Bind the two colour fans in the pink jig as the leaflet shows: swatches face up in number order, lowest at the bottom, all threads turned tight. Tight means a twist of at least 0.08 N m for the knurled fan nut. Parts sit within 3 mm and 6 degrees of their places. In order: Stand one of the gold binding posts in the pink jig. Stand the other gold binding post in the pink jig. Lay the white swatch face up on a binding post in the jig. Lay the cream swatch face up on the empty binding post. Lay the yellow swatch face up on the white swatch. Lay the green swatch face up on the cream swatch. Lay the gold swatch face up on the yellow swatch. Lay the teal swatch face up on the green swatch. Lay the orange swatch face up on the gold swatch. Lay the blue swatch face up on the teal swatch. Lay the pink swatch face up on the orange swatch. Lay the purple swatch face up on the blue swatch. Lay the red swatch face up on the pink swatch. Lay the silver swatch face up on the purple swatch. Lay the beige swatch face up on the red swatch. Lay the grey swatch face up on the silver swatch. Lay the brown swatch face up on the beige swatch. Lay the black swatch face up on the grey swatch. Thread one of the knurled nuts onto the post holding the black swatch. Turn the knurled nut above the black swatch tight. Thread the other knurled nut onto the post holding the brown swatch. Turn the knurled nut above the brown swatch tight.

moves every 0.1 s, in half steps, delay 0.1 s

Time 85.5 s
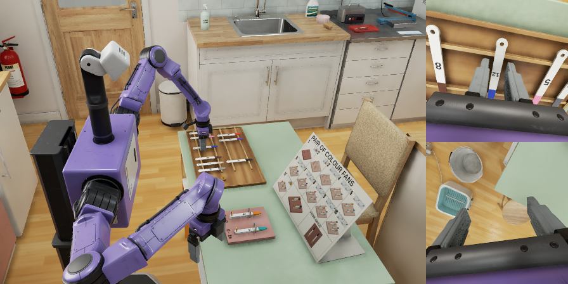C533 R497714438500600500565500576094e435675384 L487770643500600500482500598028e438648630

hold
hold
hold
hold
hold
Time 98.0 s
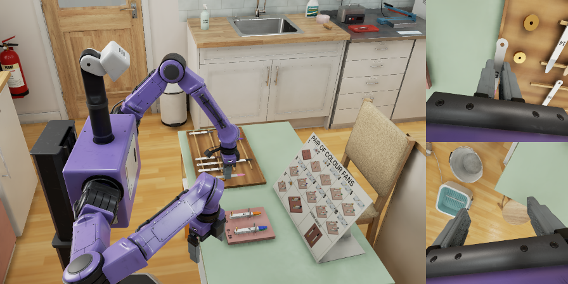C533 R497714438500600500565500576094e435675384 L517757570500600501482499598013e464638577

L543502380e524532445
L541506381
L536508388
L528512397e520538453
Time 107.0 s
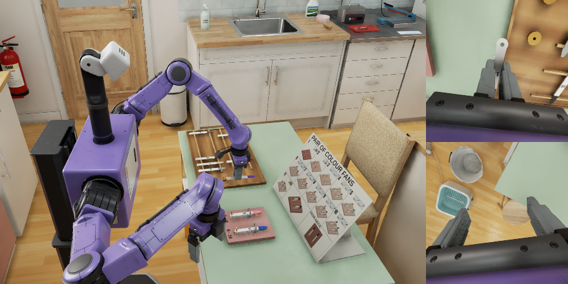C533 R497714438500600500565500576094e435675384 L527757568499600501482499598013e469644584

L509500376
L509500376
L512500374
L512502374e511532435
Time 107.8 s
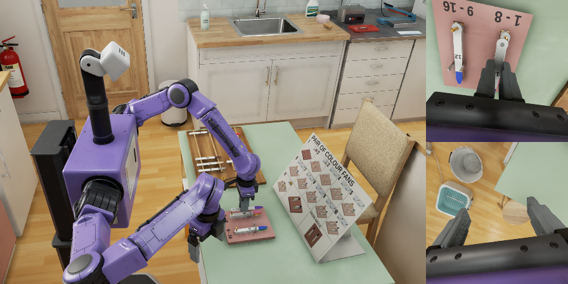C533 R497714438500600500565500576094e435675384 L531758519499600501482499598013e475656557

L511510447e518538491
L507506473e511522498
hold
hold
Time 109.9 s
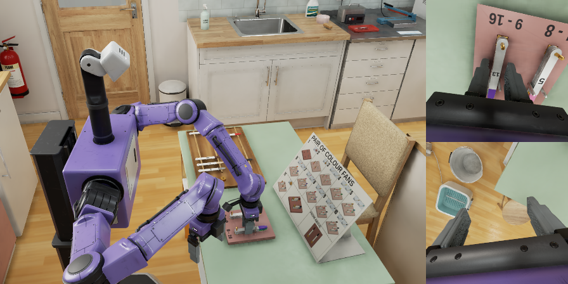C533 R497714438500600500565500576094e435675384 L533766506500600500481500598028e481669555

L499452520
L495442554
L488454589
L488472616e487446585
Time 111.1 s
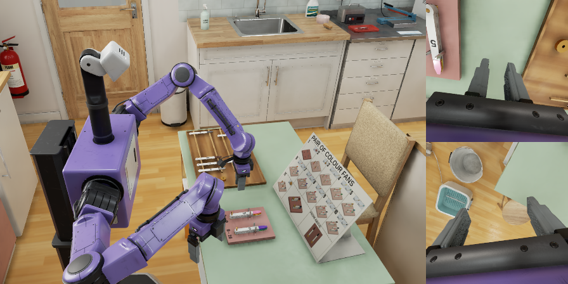C533 R497714438500600500565500576094e435675384 L528757559500600500481500598028e472650591

L486502627
L486502627e462504577
L486502627e460510576
L486504629
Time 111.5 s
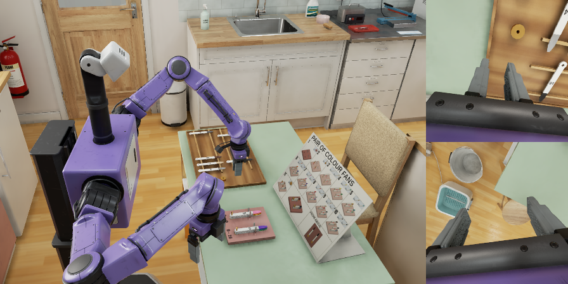C533 R497714438500600500565500576094e435675384 L526757585500600500481500598028e464650609

L486502627
L486502627
L488500628e459522560
L486502627e459528560
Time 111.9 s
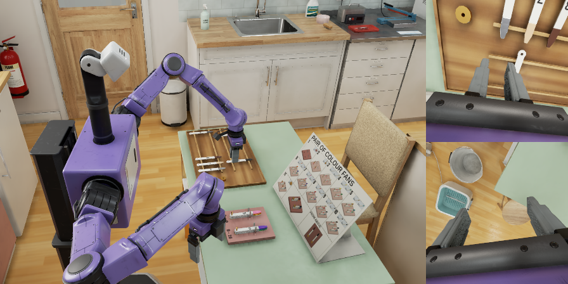C533 R497714438500600500565500576094e435675384 L524757606500600500481500598028e459652618

L488502628
L486504627
L486502627
L486502626e471536538
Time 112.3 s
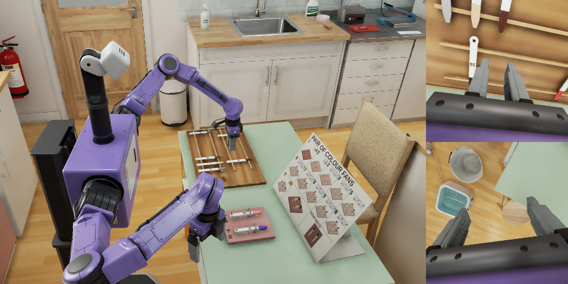C533 R497714438500600500565500576094e435675384 L522758630500600499481500598028e452657628

L488502628
L488504628
L488504626
L488512616
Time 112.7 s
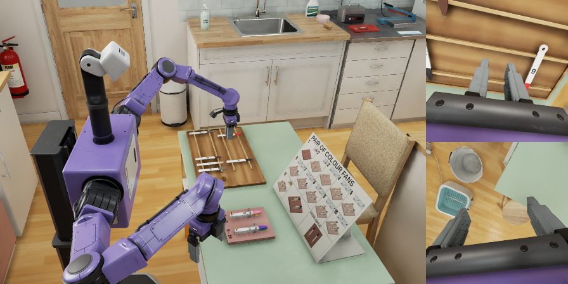C533 R497714438500600500565500576094e435675384 L519758653499600499481500598028e447664635

L489520600
L492530568
L498534536
L502524513
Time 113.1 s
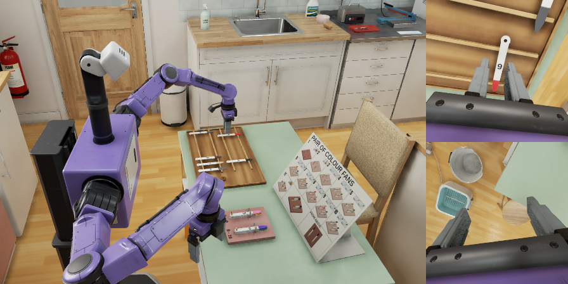C533 R497714438500600500565500576094e435675384 L517762670499600499481500598028e449672637

L502512502500502498500
hold
hold
hold
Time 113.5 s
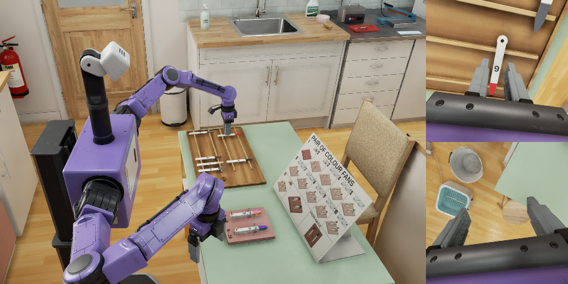C533 R497714438500600500565500576094e435675384 L518765671500600500482500598028e450674637

L500516502
L500530502
L500528502
L500516500
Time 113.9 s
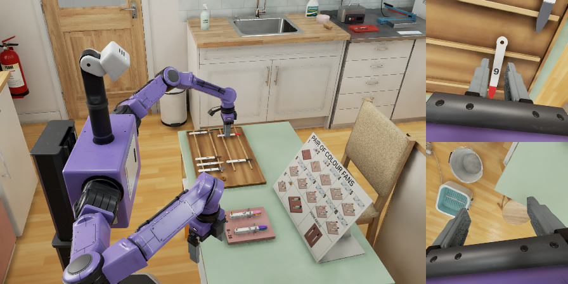C533 R497714438500600500565500576094e435675384 L518768671500600500482500598028e450676637

L500506500
hold
hold
L500500500500498500472
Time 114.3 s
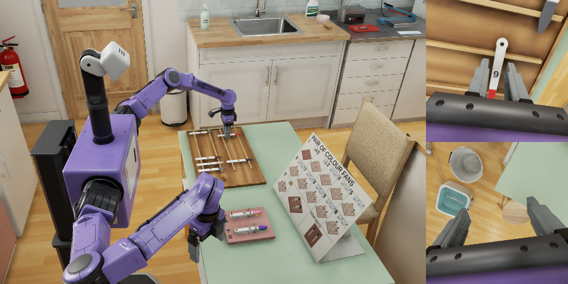C533 R497714438500600500565500576094e435675384 L518770671500600500482500598028e451677637

hold
hold
hold
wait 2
L501472496e487490506
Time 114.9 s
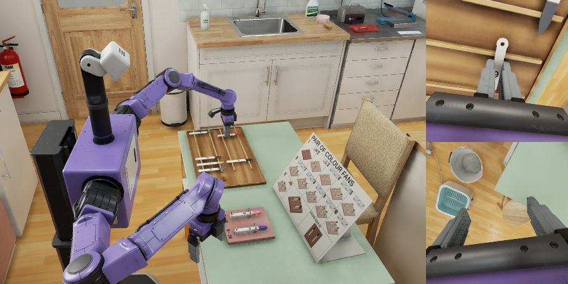C533 R497714438500600500565500576094e435675384 L518770671500600500481500598013e451677637

L500448486
L504432454
L506440422
L509460392
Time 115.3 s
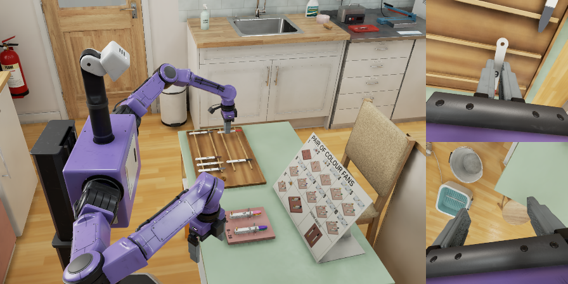C533 R497714438500600500565500576094e435675384 L518760664501600500481500598013e447669637

L509480380
L508496373e506458477
L510500372e515464474
L508502371e522466469
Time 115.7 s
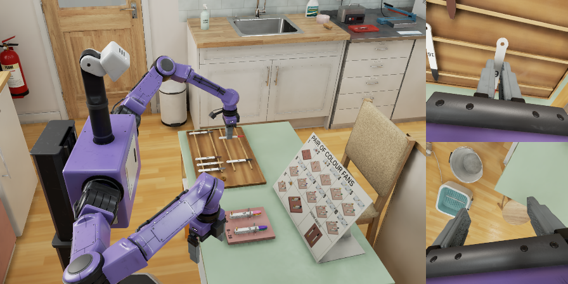C533 R497714438500600500565500576094e435675384 L520757645500600500481500598013e446662634

L510500372e527466464
L508500371e531468461
L511500370e536472456
L510500372e539474450
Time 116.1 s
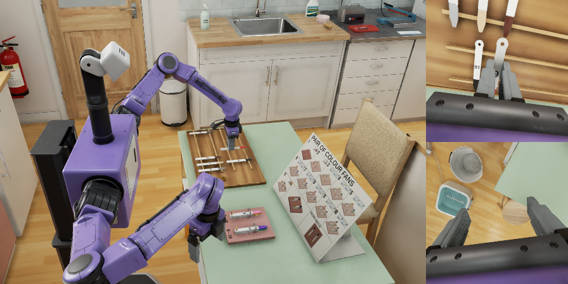C533 R497714438500600500565500576094e435675384 L521757621500600500481500598013e451656628

L510500372e540476446
L510500372e541480442
L510500372e541482438
L510500374e542486434
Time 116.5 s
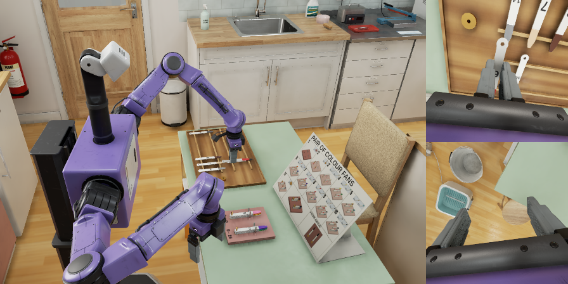C533 R497714438500600500565500576094e435675384 L523757597500600500481500598013e458651618

L510498374e540488432
L508500373e539492428
L510500374e537496425
L510500372e536502423
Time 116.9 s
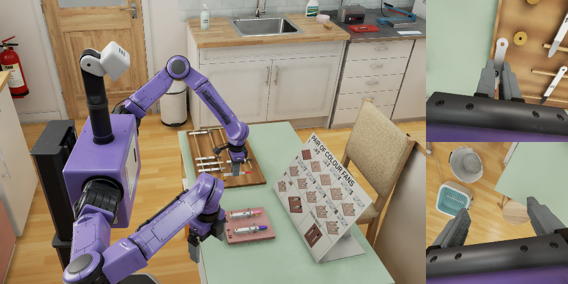C533 R497714438500600500565500576094e435675384 L525757571500600500481500598013e468648601

L510500372e534506423
L512502374e532510420
L511504376e530516420
L514508385e528522422
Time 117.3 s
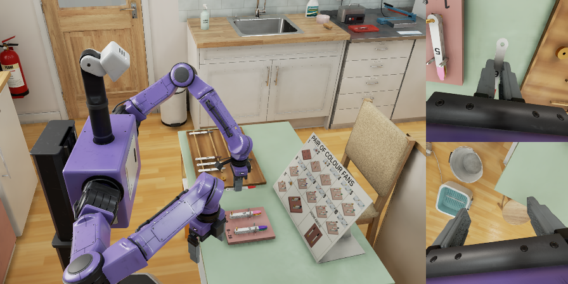C533 R497714438500600500565500576094e435675384 L526758547500600500481500598013e474650586

L514512397e525526429
L514512419e520526445
L510510445
L505506470
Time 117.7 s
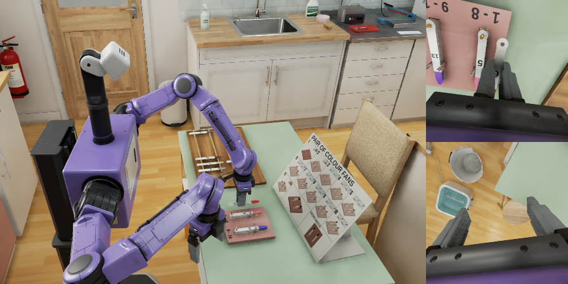C533 R497714438500600500565500576094e435675384 L528760532500600500481500598013e477654576

hold
hold
hold
L504502489500502500500
L506504475
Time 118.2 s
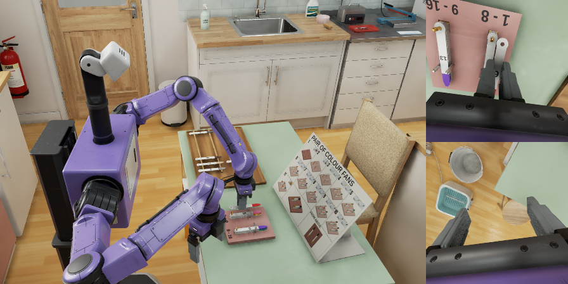C533 R497714438500600500565500576094e435675384 L529760530500600500481500598013e478655573

L504506476
L502510488
L500512498
L500516502
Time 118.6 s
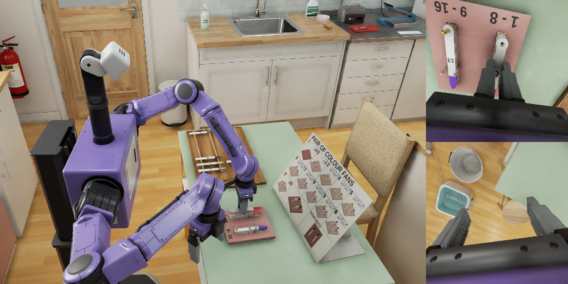C533 R497714437500600500565500576094e435675384 L530761526500600500482500598013e478657571

L500520502
L500522500
L500518500
L500516502502500498515
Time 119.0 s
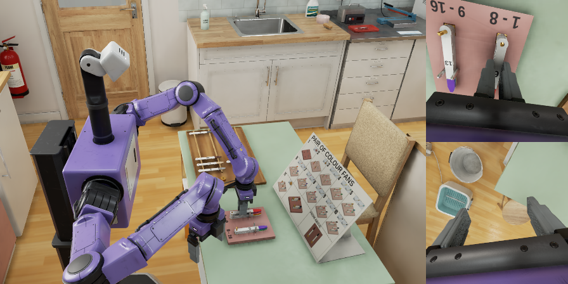C533 R497714438500600500565500576094e435675384 L530764526499600499482501598013e479659570

hold
hold
hold
hold
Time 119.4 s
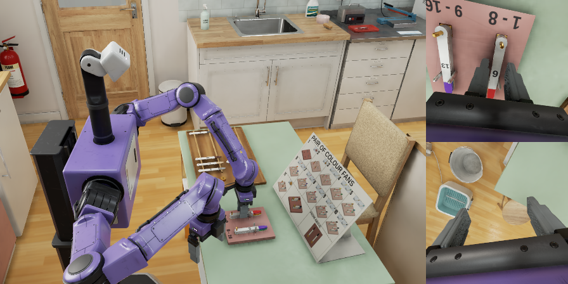C533 R498714438500600500565500576094e435675384 L530766526500600500482500598028e479659569

hold
hold
L497476506
L491454515
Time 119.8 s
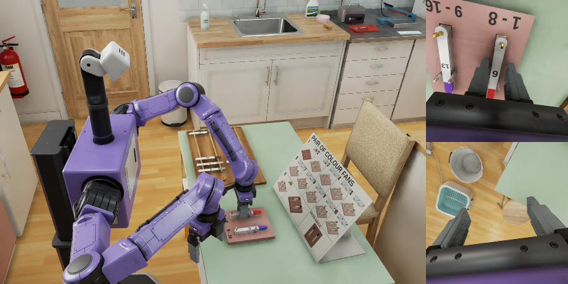C533 R497714438500600500565500576094e435675384 L529766526500600500482500598028e479658570

L478446545
L462456577e468448567
L452476601
L448492611
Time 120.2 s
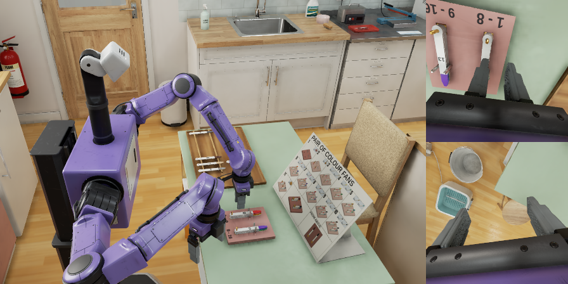C533 R497714437500600500565500576094e435675384 L526758533501600500482500598028e475651576

L446502614500500502500
L446504614
L446504612e456478580
L446504612e454484579
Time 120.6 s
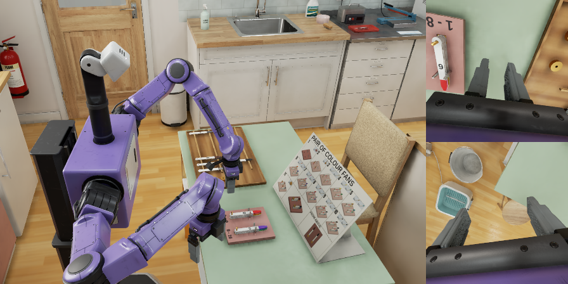C533 R497714438500600500565500576094e435675384 L517757554501600500482501598028e468644591

L446506614e448488576
L444506614e443490573
L444506614e439492571
L446506612e439496569
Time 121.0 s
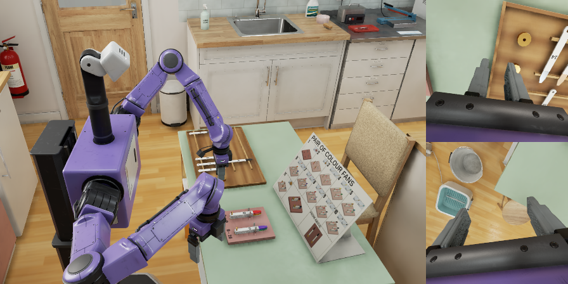C533 R497714438500600500565500576094e435675384 L507758575500600499482501598028e458641605

L450514603e447504560
L456524590
L469534562
L484536536
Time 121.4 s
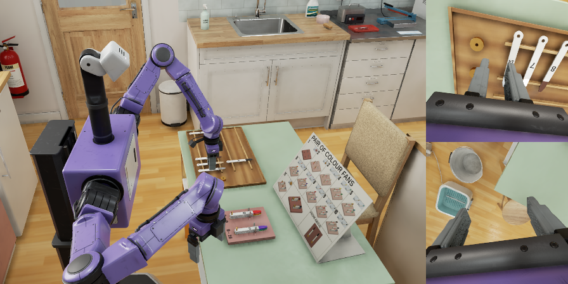C533 R497714438500600500565500576094e435675384 L498760593500600499482501598028e448642617

L493526515
hold
L500502502
hold
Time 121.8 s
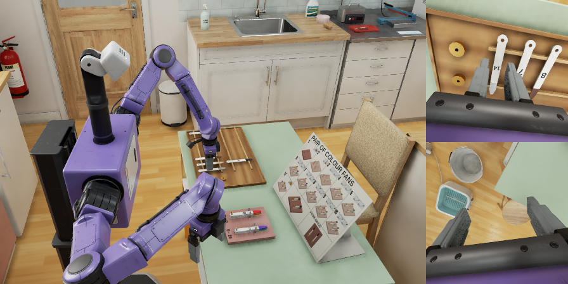C533 R498714438500600500565500576094e435675384 L496765598500600500482500598028e449643619

hold
L500516500
L498530502
L498530502
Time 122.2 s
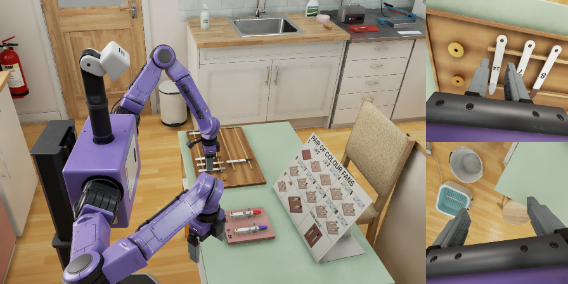C533 R497714438500600500565500576094e435675384 L496765598500600500482500598028e449644618

L500518502
hold
hold
hold
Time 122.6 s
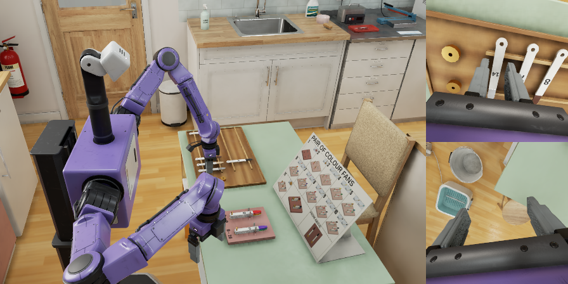C533 R497714438500600500565500576094e435675384 L496770598500600500482500598028e452645618

L500500500500500500472
L500500500
hold
hold
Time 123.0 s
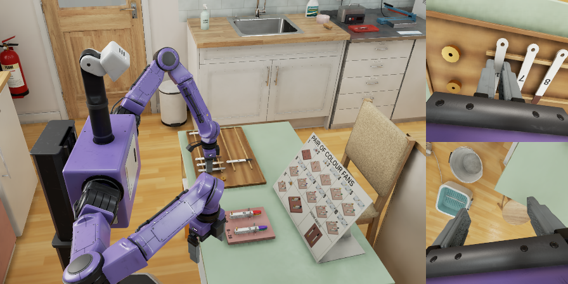C533 R497714438500600500565500576094e435675384 L496770598500600500482500598013e452645618

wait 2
L501474496
L504448487e467480504
L519432459
L533438429
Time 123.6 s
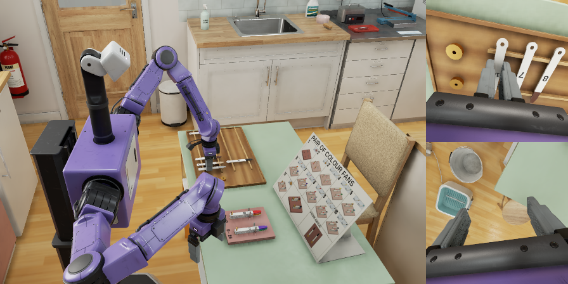C533 R498714438500600500565500576094e435675384 L496764597500600500482500598013e448642618

L545460404
L553482392
L555498384e564508434
L555500384e565516432
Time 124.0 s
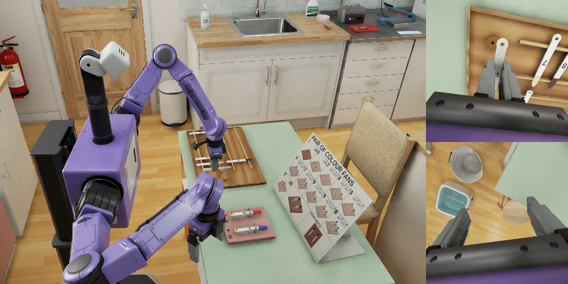C533 R497714438500600500565500576094e435675384 L503757582500600501482499598013e454640609

L553502383e559518429
L555500382e555520426
L555500382e552526424
L555500382e548530423
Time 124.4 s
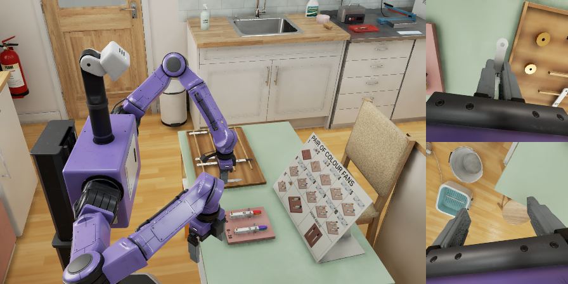C533 R497714438500600500565500576094e435675384 L514757558499600501482499598013e468644592

L555502384e544534422
L555502384e540540422
L553502381e536546419
L551504383e533550418
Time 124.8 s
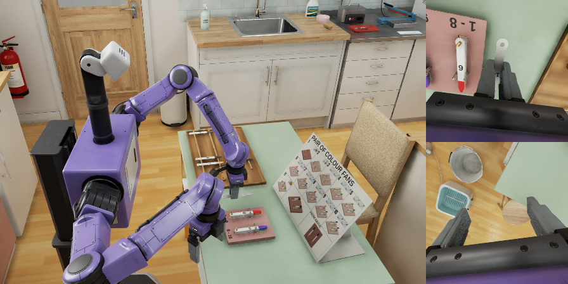C533 R497714438500600500565500576094e435675384 L524757536499600501482499598013e475651577

L544510388e528554422
L536514399
L524514419
L516510442
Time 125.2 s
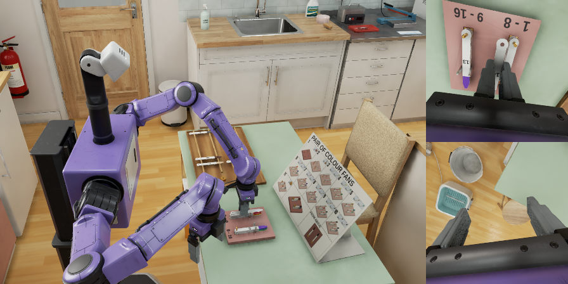C533 R497714438500600500565500576094e435675384 L530759518499600501482499598013e479659566

L509506469
hold
hold
hold
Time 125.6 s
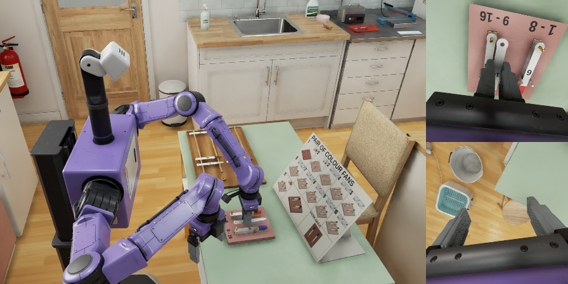C533 R497714438500600500565500576094e435675384 L532760510500600500482500598013e479663560

hold
L500500500
L501502492
L504502478500498500500
L504504474
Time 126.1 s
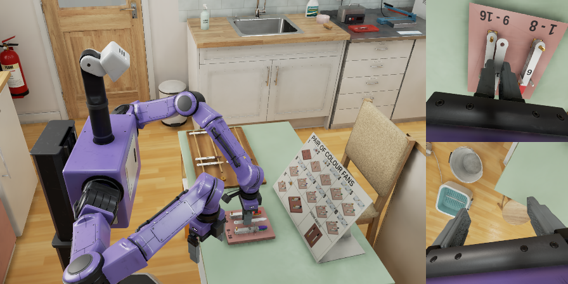C533 R497714438500600500565500576094e435675384 L533760509500600500482500598013e480664559

L505508483
L501512492
L500514500
L500518502
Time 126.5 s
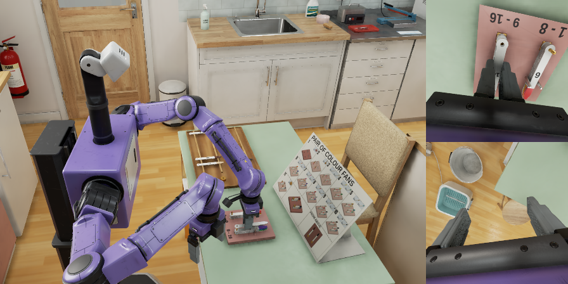C533 R497714438500600500565500576094e435675384 L533762506500600500481500598013e480666556

L500522500
L500520500
L500512500
L500504500500500500515
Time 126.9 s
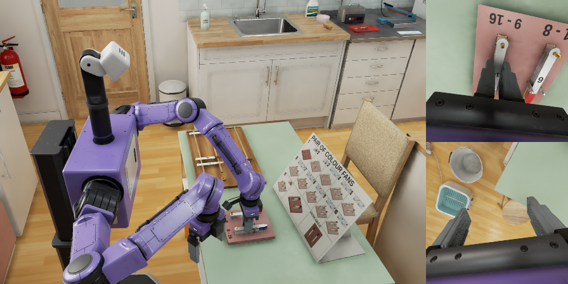C533 R497714438500600500565500576094e435675384 L533765506500600500481500598013e480668556

L500502500
hold
hold
hold
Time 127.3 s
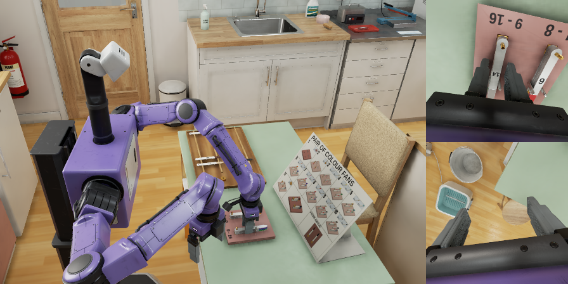C533 R497714438500600500565500576094e435675384 L533766506500600500481500598028e481669556

hold
L496474510
L490450523
L478442555
L464458587e481428574
